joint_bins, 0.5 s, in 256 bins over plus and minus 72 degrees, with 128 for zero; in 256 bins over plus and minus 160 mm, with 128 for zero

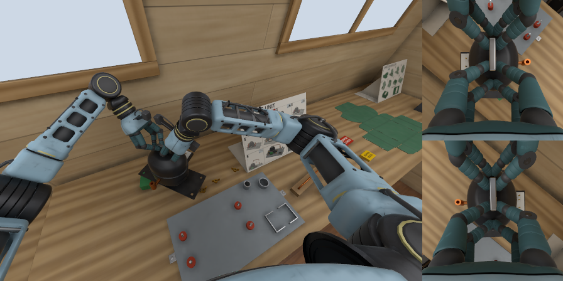R joints 77 30 -70 115 69 -82 121, 465 17 244, 31 37 -87, 76 -65 0, 3, tips 19 -8 130, 19 10 131, -19 5 130, -19 -4 130. L joints 75 22 -56 69 96 -107 9, 511 70 244, -32 -37 -87, -76 65 0, 3, tips 18 9 130, 19 -9 131, -19 -3 130, -19 6 130. Torso joints 767. Base. Camera 140 -22 617, 66 -20 -72, -28 -96 0

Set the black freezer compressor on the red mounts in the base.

131 108 122 129 114 110 171 0 128 128 128 128 128 128 128 128 128 128 128 128 138 132 110 128 142 124 104 0 128 128 128 128 128 128 128 128 128 128 128 128 128 128 128 128
